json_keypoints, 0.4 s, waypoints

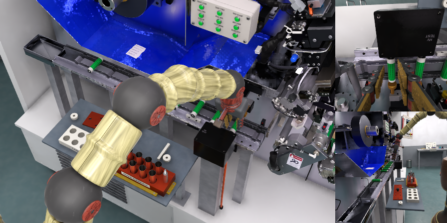R 745 92 221, 27 8 -96, -29 96 0, 28. Base. Camera -29 -457 1428, 42 47 -78, 73 -68 -2
{"arm": {"points": [711.9, 82.3, 336.2, 751.7, 69.2, 221.2, 737.6, 115.4, 221.3]}, "base": [0.0, 0.0, 0.000]}

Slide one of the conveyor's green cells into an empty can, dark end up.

{"arm": {"points": [718.2, 83.5, 318.0, 757.8, 70.9, 202.9, 743.8, 117.2, 203.2]}, "base": [-0.2, 0.7, 0.000]}
